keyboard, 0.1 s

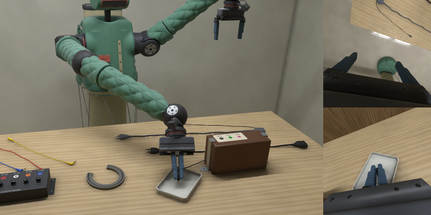R 64 557 783, 5 59 -80, -100 1 -5, 7. L 303 236 1388, 0 100 0, -95 0 -32, 110. Camera 594, 1 39 92, 100 -2 0

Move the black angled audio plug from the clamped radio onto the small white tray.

R> z25
